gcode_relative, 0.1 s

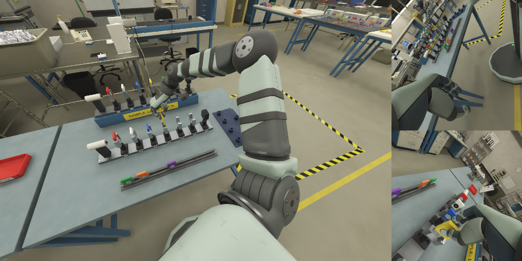R 542 -216 183, -1 0 -100, 33 95 0, 4, tips 13 31 104, 20 47 105, 6 49 105, -8 36 47. L 197 482 159, -8 9 -99, -61 79 12, 30, tips 13 -18 104, 17 -60 105, 3 -60 105, -11 -61 103. Base. Head -41 50. Camera 112 -49 602, 48 -42 -77, -66 -75 0

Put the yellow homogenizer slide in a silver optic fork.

T1 G91 G1 X-0.4 Y-0.1 Z-0.6 A0.0 B0.0 C0.0 S0.0
T2 G91 G1 X0.0 Y0.0 Z0.0 A0.0 B0.0 C0.0 S29.5
